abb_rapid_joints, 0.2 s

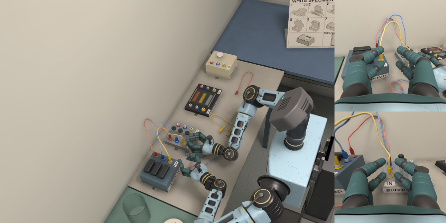R joints 64 26 -116 100 -33 -89 -149, 548 -79 81, 100 -1 -2, -1 -100 -3, 17, tips 18 -17 131, 19 17 131, -19 17 131, -19 -17 131. L joints 65 51 -109 126 -42 -61 -155, 500 73 148, 92 -38 -8, -38 -92 9, 26, tips 19 21 131, 19 -21 131, -19 -21 131, -19 21 131. Torso joints 684. Base. Camera -11 815 1615, 38 -51 -77, -88 -45 -13
T_ROB_R: MoveAbsJ [64.3,25.7,-116.3,99.9,-32.9,-89.3,-148.7], vmax, fine, tool0;
T_ROB_R: g_MoveTo 17.4;
T_ROB_R: Set_thumb [18.4,-16.8,131.1];
T_ROB_R: Set_index [18.6,16.8,131.3];
T_ROB_R: Set_middle [-18.6,16.8,131.2];
T_ROB_R: Set_ring [-18.6,-17.1,131.1];
T_ROB_L: MoveAbsJ [65.3,51.4,-108.6,125.9,-42.2,-61.2,-155.0], vmax, fine, tool0;
T_ROB_L: g_MoveTo 25.9;
T_ROB_L: Set_thumb [18.8,21.2,130.9];
T_ROB_L: Set_index [18.6,-20.8,131.2];
T_ROB_L: Set_middle [-18.6,-21.1,130.6];
T_ROB_L: Set_ring [-18.6,20.8,130.9];
Set_torso [684.2];
Set_base [0.0,0.0,0.0];

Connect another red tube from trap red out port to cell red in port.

T_ROB_R: MoveAbsJ [66.2,31.7,-119.2,105.5,-38.1,-84.7,-143.7], vmax, fine, tool0;
T_ROB_R: g_MoveTo 17.3;
T_ROB_R: Set_thumb [18.4,-16.3,130.9];
T_ROB_R: Set_index [18.6,16.7,131.3];
T_ROB_R: Set_middle [-18.6,16.5,131.2];
T_ROB_R: Set_ring [-18.6,-17.4,131.5];
T_ROB_L: MoveAbsJ [69.5,62.2,-107.6,129.7,-39.9,-38.6,-142.5], vmax, fine, tool0;
T_ROB_L: g_MoveTo 25.4;
T_ROB_L: Set_index [18.6,-20.9,131.1];
T_ROB_L: Set_middle [-18.6,-21.2,130.6];
T_ROB_L: Set_ring [-18.6,20.4,130.8];
